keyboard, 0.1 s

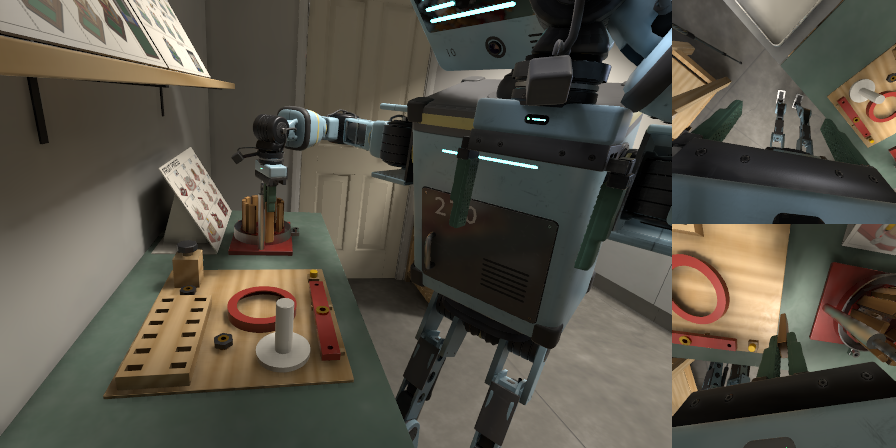R -159 299 936, 0 100 -1, -51 1 86, 11. L 186 110 324, 0 100 0, -69 0 72, 110. Base. Camera 494, 3 34 94, 100 -8 0

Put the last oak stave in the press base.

R> d7 r2 w29 q1 x11
